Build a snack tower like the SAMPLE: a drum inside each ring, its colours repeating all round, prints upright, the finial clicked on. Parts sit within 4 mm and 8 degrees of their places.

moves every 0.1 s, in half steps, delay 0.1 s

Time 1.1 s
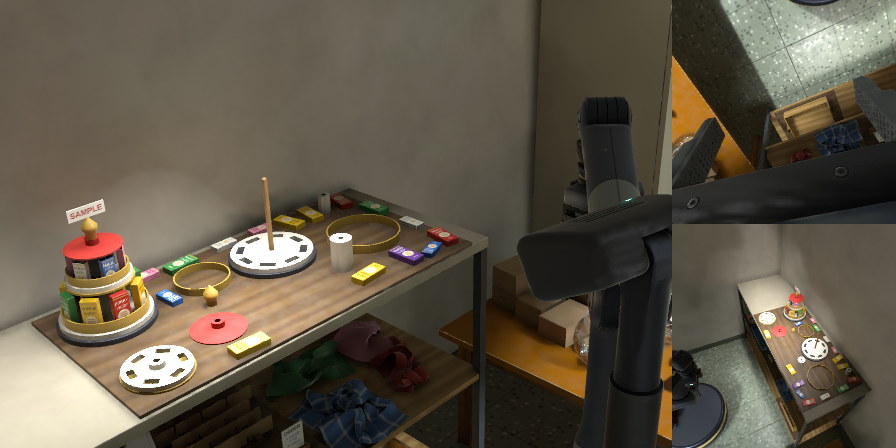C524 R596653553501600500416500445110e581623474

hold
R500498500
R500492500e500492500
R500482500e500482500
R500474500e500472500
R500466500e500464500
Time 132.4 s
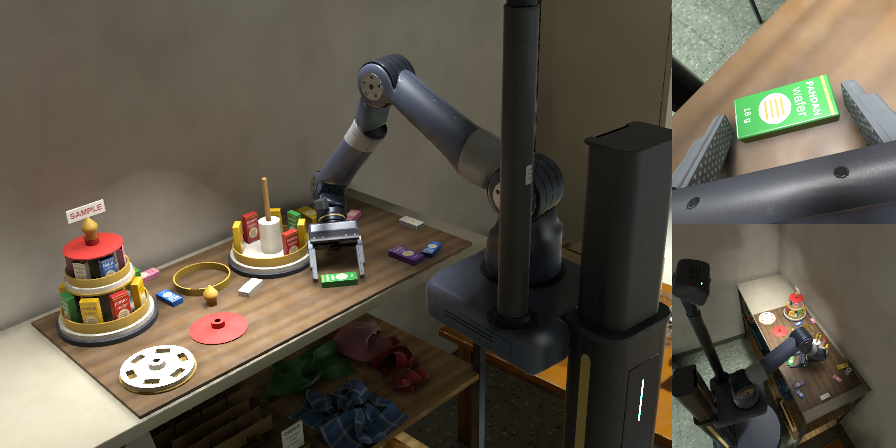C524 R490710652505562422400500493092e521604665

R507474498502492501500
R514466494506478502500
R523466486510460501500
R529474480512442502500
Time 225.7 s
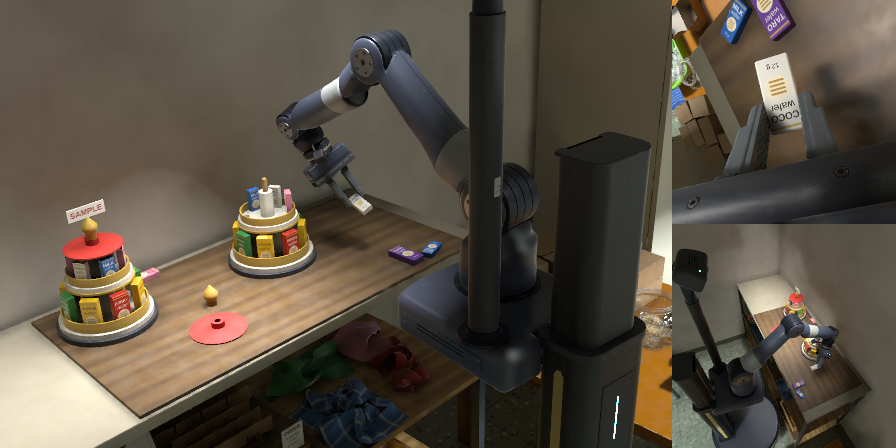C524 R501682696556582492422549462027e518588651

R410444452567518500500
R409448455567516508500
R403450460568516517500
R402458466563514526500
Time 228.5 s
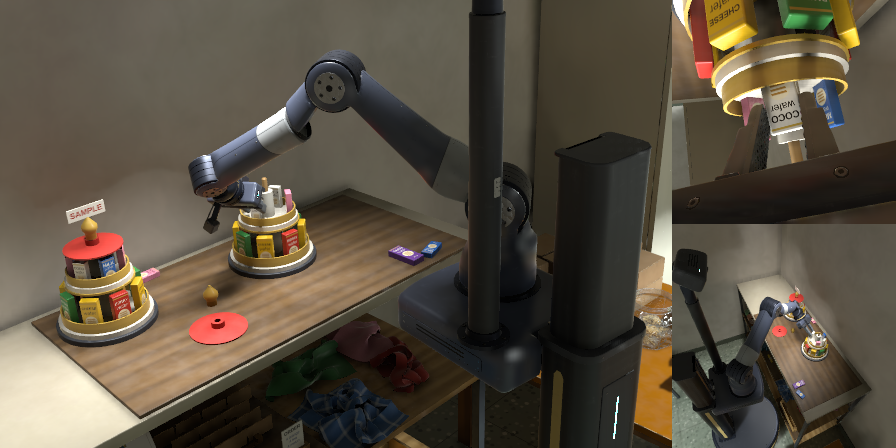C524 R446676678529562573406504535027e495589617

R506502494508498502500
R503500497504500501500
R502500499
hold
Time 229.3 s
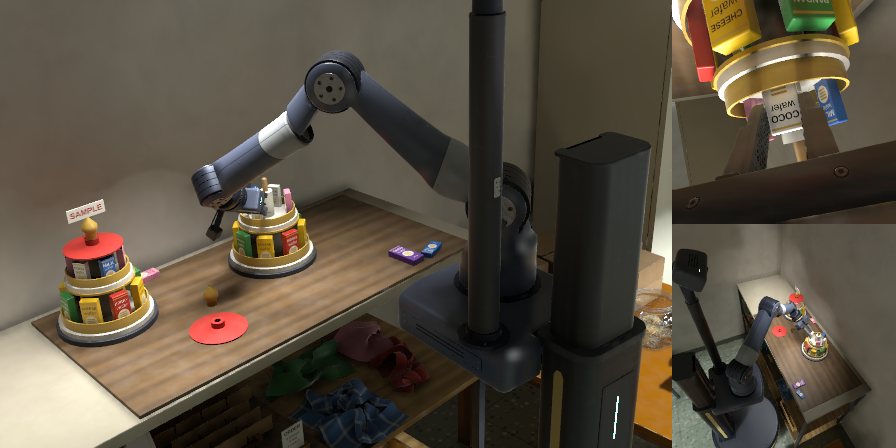C524 R447676677527558577406500533027e495589615

hold
hold
hold
hold
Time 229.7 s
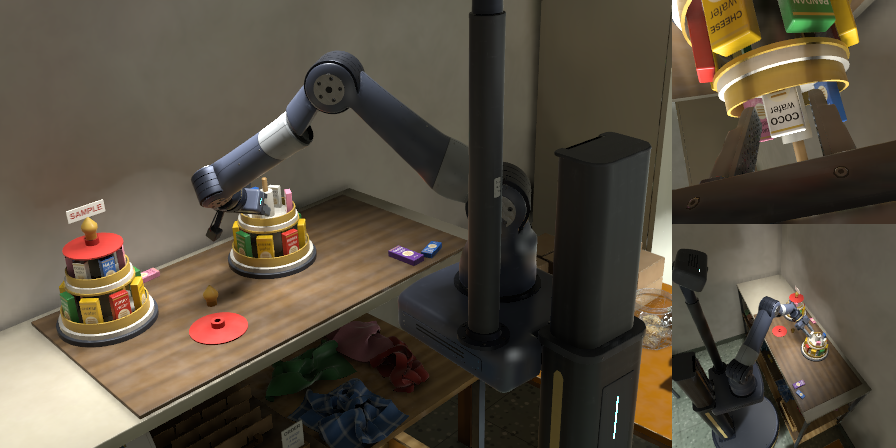C524 R447677677527558577406500533042e495589615

R504492499
R504482499
R502468501498500499500
R502448501498500501500
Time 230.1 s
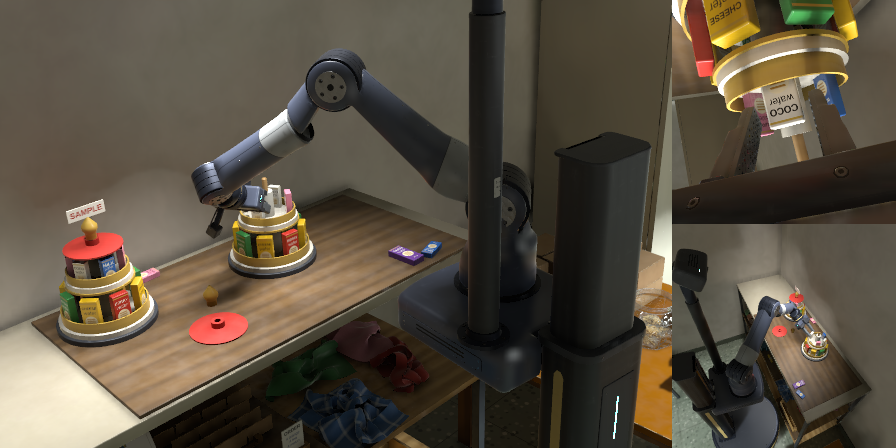C524 R447674677527558576406500533042e496588615

R515438498495502503500
R533438495490504505500
R557452492485504508500
R584474486480504511500
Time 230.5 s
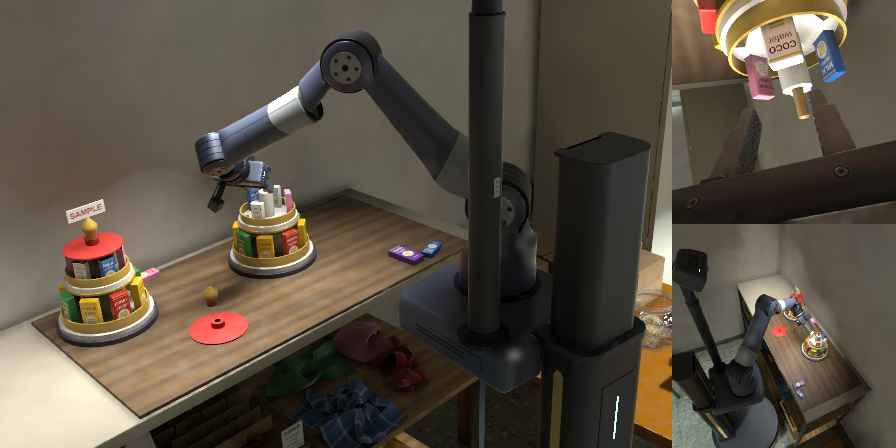C524 R450663676527562573406500535042e503580614

R603494484478506512500
R612514484476508511500
R610528488476508511500
R612536490476508511500
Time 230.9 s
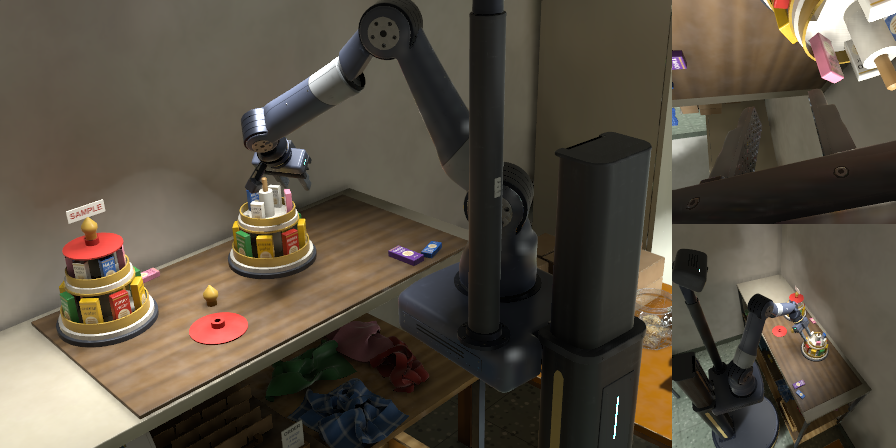C524 R470661673524575561408498538042e520566614

R611542494476508509500
R607548497476508509500
R607552499474508509500
R604556503476508509500
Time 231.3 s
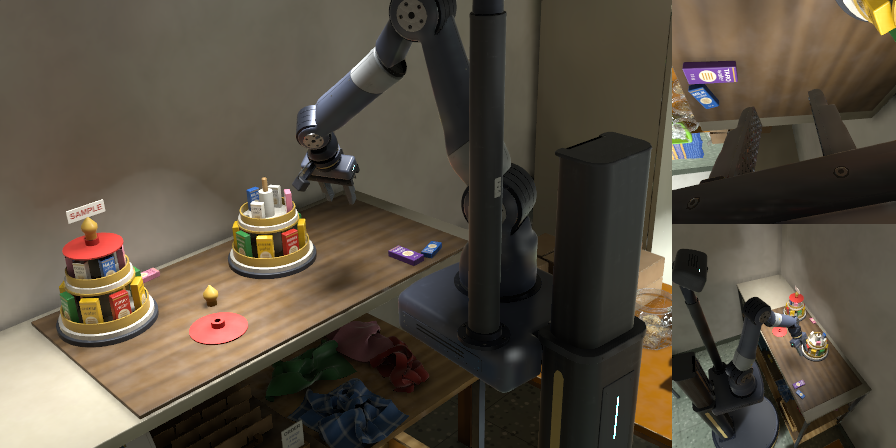C524 R497672672520588543411498545042e535560615

R600560508478508510500
R597560511483506507500
R596564513489504503500
R595568517
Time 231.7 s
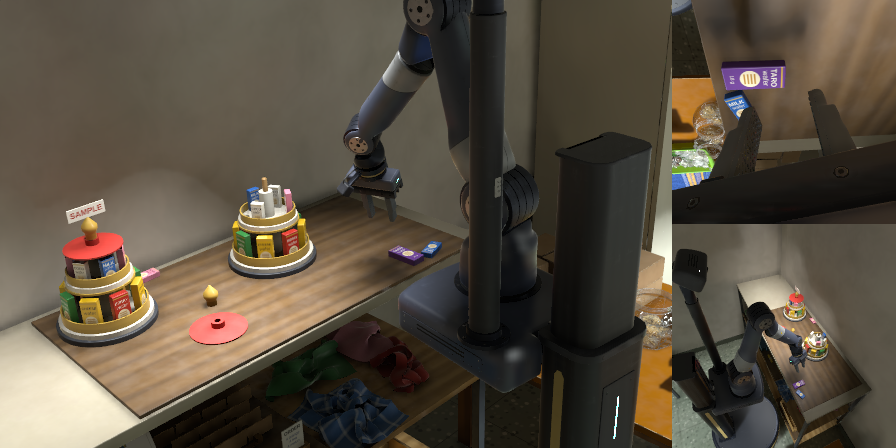C524 R519686673516595528413500549042e542559621

R590568521
R587566523
R569556519
R546538512500500500500
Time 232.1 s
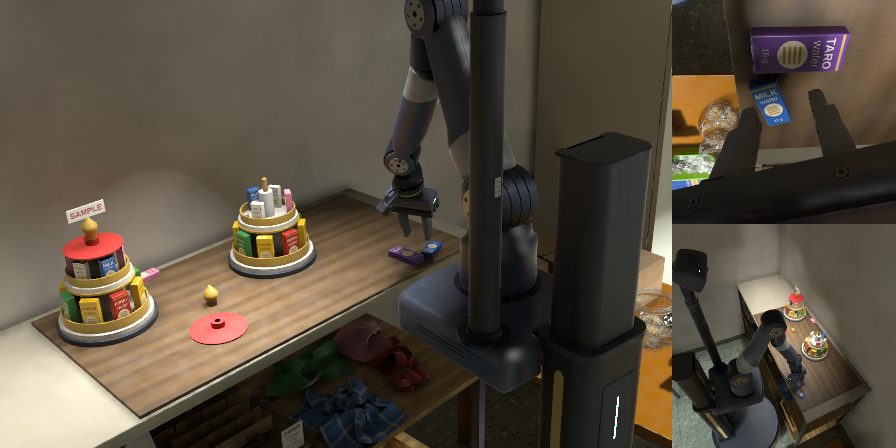C524 R539701677516595526413500550042e543564635

R525520508
R511506504
hold
hold
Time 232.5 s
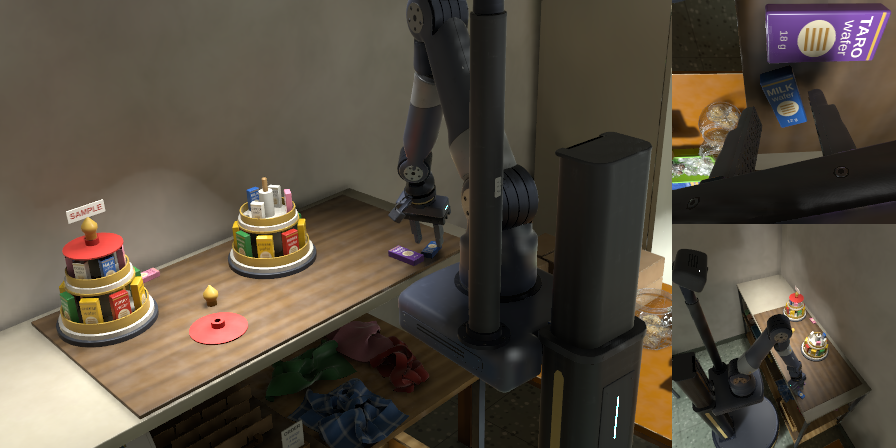C524 R543705679515595526413500550042e544567642

hold
hold
hold
R501500502
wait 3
R501506496
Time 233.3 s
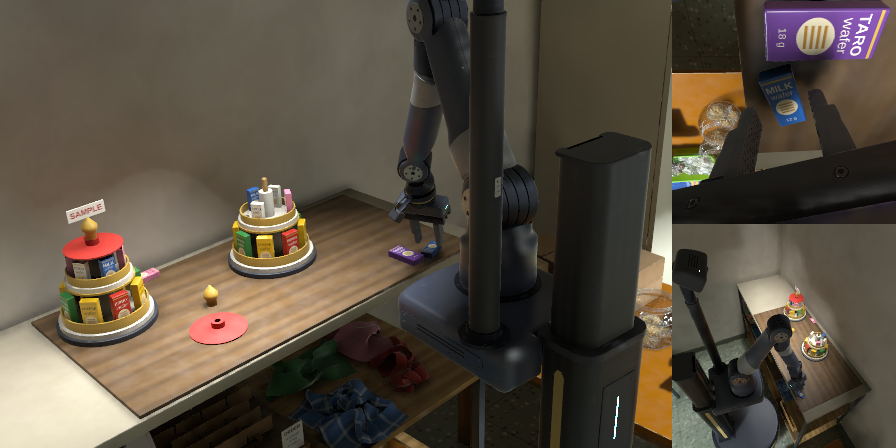C524 R543705679515595526413500550042e544568642

R499516496
R499522496
R501524498
R501520498
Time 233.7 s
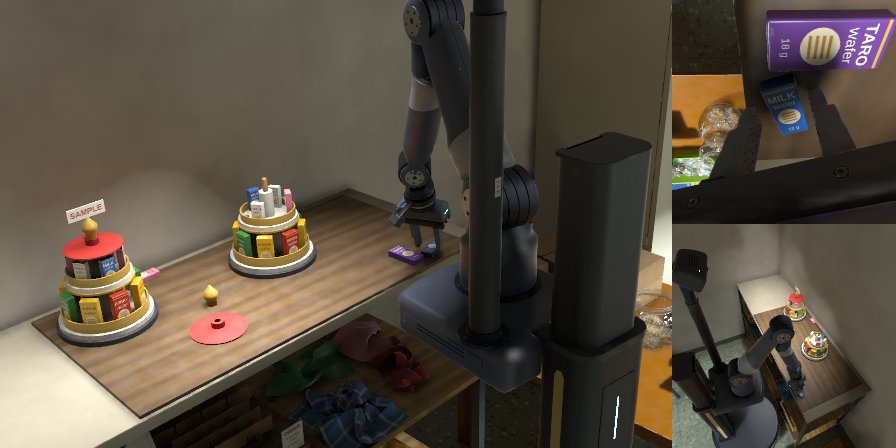C524 R543707679516595526413500550042e543570645

R500514500
R502508501
hold
hold
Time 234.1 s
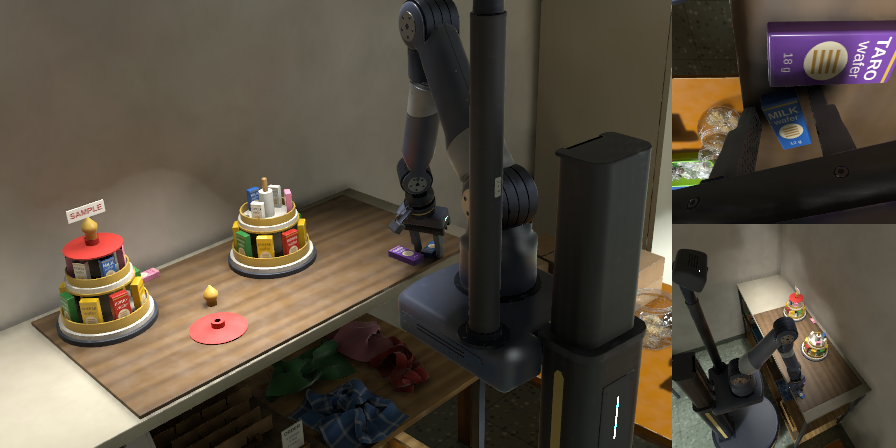C524 R543712679515595526413500550042e541572648

R501498498
R501498498502500501481
hold
hold
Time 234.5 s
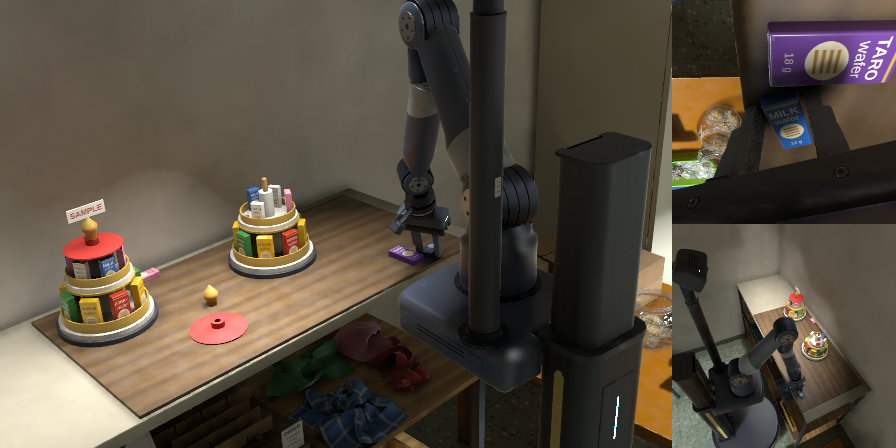C524 R543711678515595527413500550032e541572648

hold
R500498500
R500488500498498499495
R500476500499492498500
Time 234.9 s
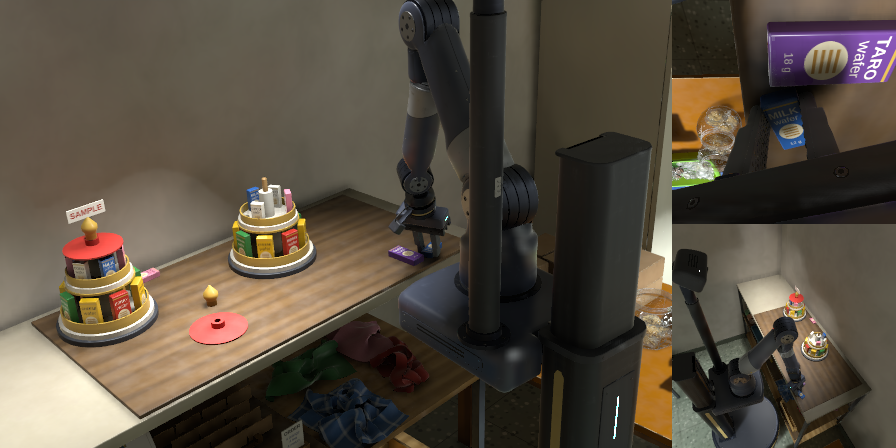C524 R543711678515595527413500550027e541572648

R493462502500478494500
R483452507502462488500
R474450511501448482500
R468454515501436477500
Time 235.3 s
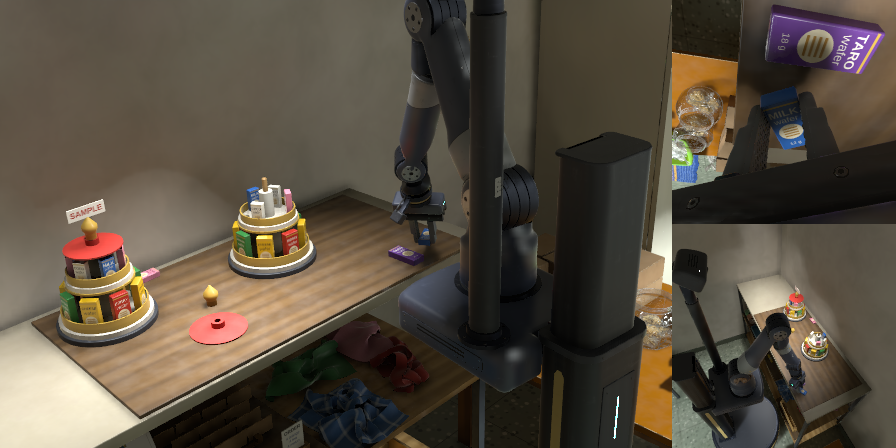C524 R541702680516594530405506530027e543567641

R463456518502430473500
R461460517502432473500
R457462516502430473500
R455464516504430472500
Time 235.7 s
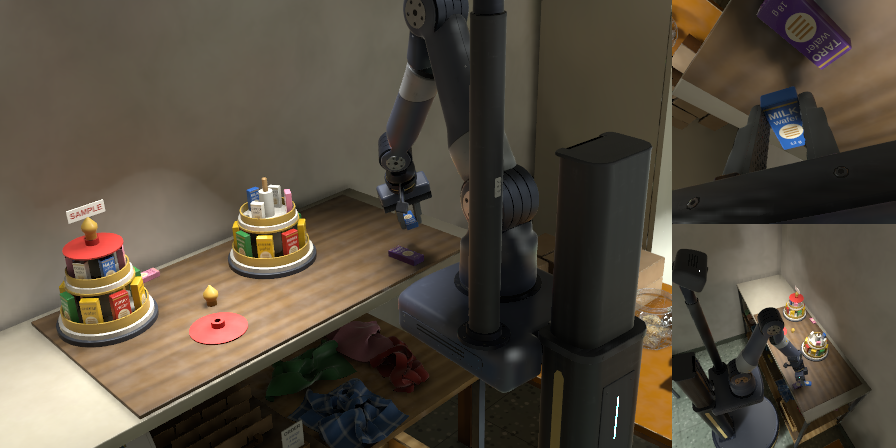C524 R532693684516590540406525479027e542563632

R454464513505432470500
R451466510507434471500
R451466508507432471500
R452468506507432469500
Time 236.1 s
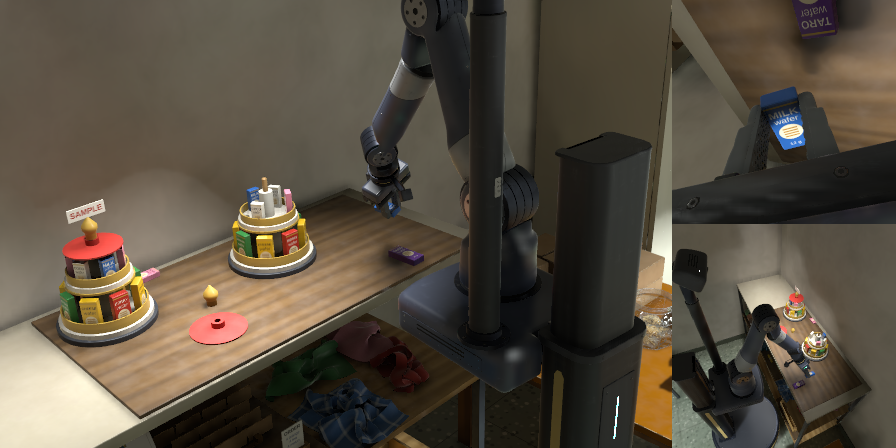C524 R521686686512585551436546438027e541561626

R450470506510434467500
R448472505510436467500
R447472503512436466500
R446472500515436465500
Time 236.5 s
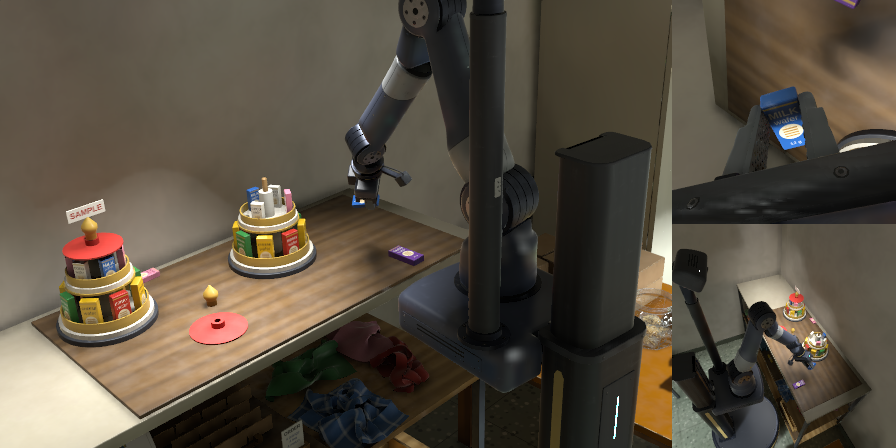C524 R510679688504579561487561422027e540560622

R446474498515436465500
R448476499515438465500
R447476496517440465500
R445476494519440464500
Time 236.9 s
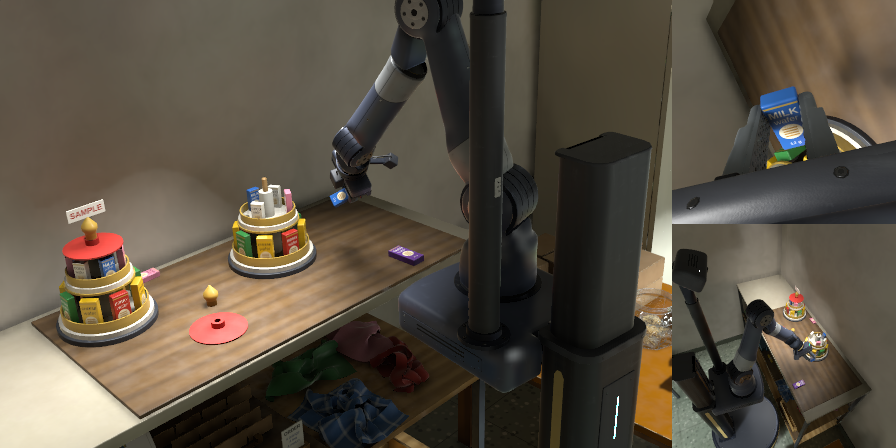C524 R499674687495573568535565433027e538560619

R444476493524440463500
R444480493523440465500
R442480493526440464500
R442482491528442465500
